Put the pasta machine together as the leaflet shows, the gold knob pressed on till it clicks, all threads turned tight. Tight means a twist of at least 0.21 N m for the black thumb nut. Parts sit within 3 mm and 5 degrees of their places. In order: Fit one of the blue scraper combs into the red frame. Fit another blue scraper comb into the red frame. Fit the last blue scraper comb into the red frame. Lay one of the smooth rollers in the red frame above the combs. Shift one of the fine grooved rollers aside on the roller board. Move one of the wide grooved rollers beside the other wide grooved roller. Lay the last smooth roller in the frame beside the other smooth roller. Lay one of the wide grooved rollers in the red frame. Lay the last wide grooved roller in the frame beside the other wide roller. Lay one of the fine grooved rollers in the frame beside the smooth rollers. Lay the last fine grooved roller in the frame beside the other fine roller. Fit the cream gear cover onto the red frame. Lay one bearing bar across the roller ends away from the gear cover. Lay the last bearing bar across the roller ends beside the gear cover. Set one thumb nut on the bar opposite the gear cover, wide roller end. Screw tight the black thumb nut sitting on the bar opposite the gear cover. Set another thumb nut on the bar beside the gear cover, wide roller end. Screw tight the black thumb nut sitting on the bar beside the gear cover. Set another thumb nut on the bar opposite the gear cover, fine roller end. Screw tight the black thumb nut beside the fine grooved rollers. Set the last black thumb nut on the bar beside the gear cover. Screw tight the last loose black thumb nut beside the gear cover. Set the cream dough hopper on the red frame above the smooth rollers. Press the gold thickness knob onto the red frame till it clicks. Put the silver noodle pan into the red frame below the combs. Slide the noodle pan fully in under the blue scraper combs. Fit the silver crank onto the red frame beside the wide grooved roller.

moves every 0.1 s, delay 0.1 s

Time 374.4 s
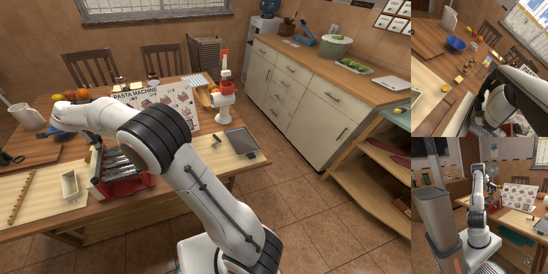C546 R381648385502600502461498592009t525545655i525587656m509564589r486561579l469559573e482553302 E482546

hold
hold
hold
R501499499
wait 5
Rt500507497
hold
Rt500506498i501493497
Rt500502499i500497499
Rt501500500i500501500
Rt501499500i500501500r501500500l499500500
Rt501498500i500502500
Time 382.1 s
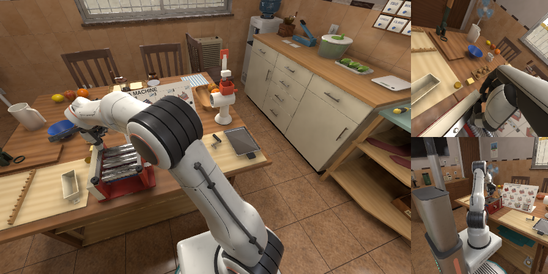C546 R382648383498600500433499574019t525540654i524599658m509562605r486557594l470555584e489549305 E482546

R495500523499499500500t499499500
R477498502500498500500
R473499480
R488498470501499501500t503502500
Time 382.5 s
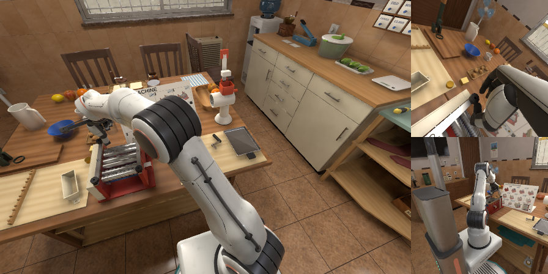C546 R379648388499600499431500572021t519535655i524593656m509562605r486557594l470555584e484553307 E482546

R508498475501499501500t506507499
R527499498500498500500t502503500
R530499520t500501500
R515501529499499499500t499499500
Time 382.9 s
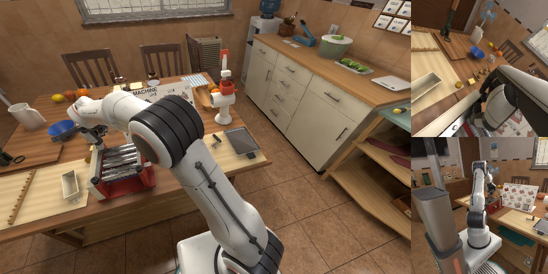C546 R382648383498600500428499570018t525541655i524599658m509562605r486557594l470555584e489549305 E482546

R494500522499499500500t499499500
R477499500500498500500
R474499479
R490498471501499501500
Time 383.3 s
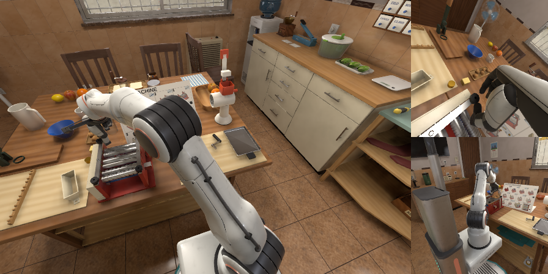C546 R379649388500600499427501568021t520535655i524593656m509562605r486557594l470555584e484554308 E482546

R510498476501499501500t505506499
R526499499500498501500t502502499
R529499520t500501500
R523501521t499500500
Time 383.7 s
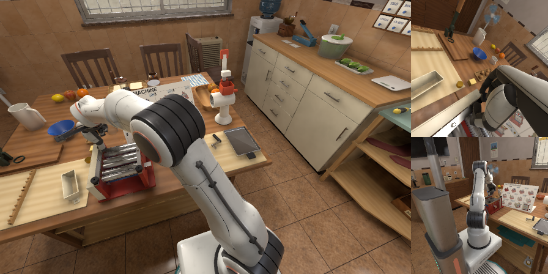C546 R384648385498600500425499566019t525540654i524599658m509562605r486557594l470555584e490549306 E482546

hold
R502498500500500500500
hold
R501499500
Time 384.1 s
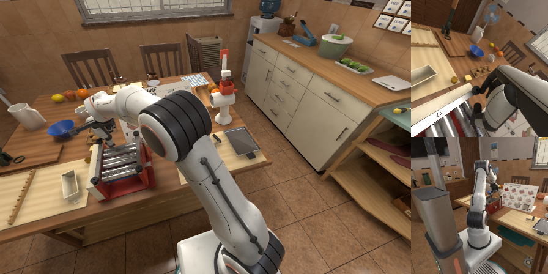C546 R386649387498600499425499566016t524540655i524593656m509562605r486557594l470555584e490549306 E482546

R501498501
R492498508
R482499513500499500500
R476500498500498500500
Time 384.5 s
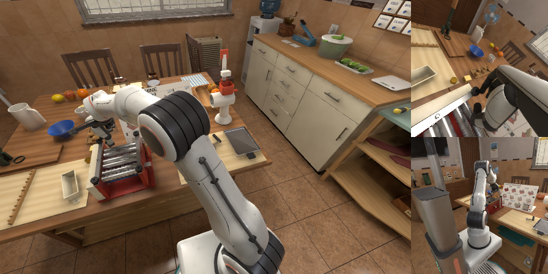C546 R383648390499600499425500566016t524540655i524593656m509562605r486557594l470555584e487553309 E482546

R476498477500498500500
R491497469501498501500
R510499476t506506499
R526499500500499501500t502502499
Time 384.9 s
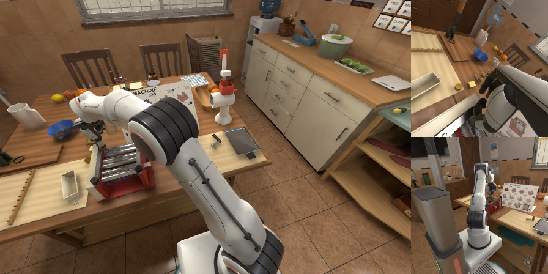C546 R379649381499600500423499563017t524539655i524593656m509562605r486557594l470555584e487550305 E482546

R528499522499498500500t500501500
R512501530t499500500
R492501522499499500500
R477498497
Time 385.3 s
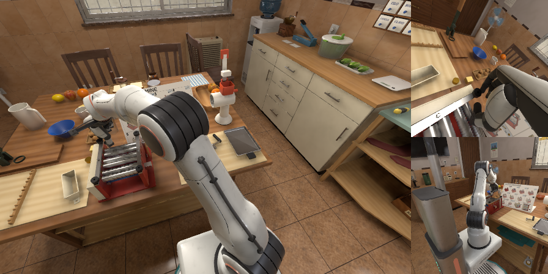C546 R382649390499600499421500561016t524540655i524593656m509562605r486557594l470555584e487553310 E482546

R476498475501499500500
R492497469501499501500
R512498477t505506499
R527499502
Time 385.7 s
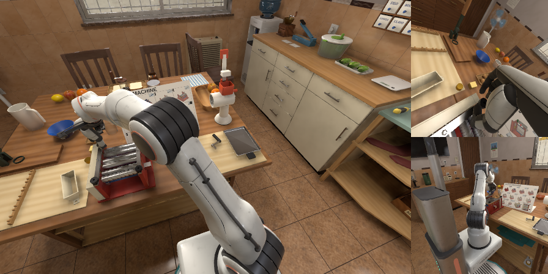C546 R378648382499600500420499560017t524539655i524593656m509562605r486557594l470555584e488550306 E482546

R526500524t500501500
R511501530t499500500
R491500521
R476498497
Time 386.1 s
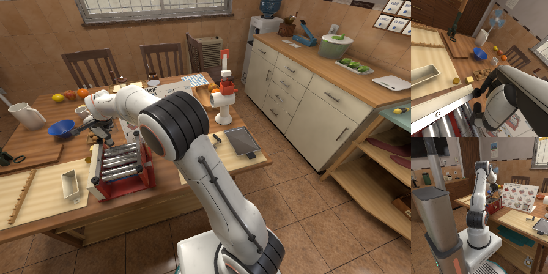C546 R383649389499600499420499560016t524540655i524593656m509562605r486557594l470555584e487553310 E482546

R476499476
R493498469
R512498476t506507498
R526499501t502502499
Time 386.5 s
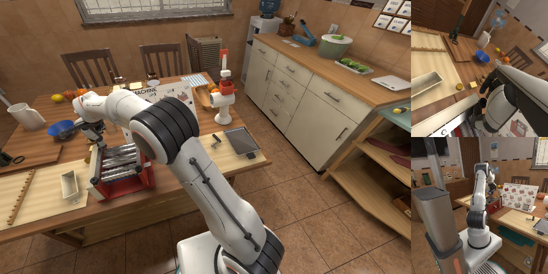C546 R378649382499600499420499560017t523539655i524593656m509562605r486557594l470555584e488550306 E482546

R526499524
R511501531t499499500
R492501522
R477499497
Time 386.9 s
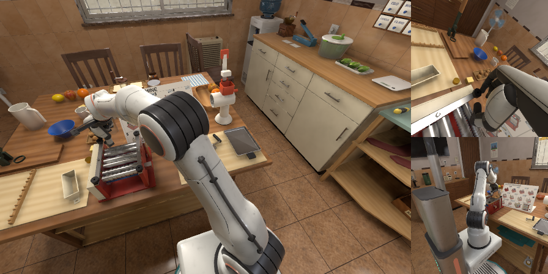C546 R383649390499600499420499560017t524540654i524593656m509562605r486557594l470555584e487553310 E482546

R476498475
R492497469
R511498477t505506499
R526499501
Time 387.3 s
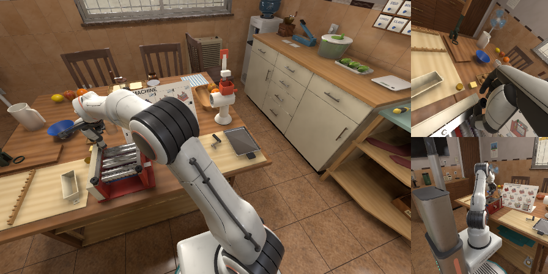C546 R378649382499600499420499560018t524539654i524593656m509562605r486557594l470555584e488550306 E482546

R527499524t501501500
R511501530i500497499
R491501521t499500500i500494498
R476499497i500499500
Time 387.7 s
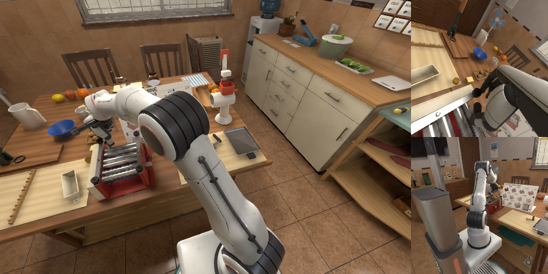C546 R383649389499600499420499560016t525540654i524594656m509562605r486557594l470555584e487553310 E482546

R477498476
R492497469
R511498477t505506499
R526500502
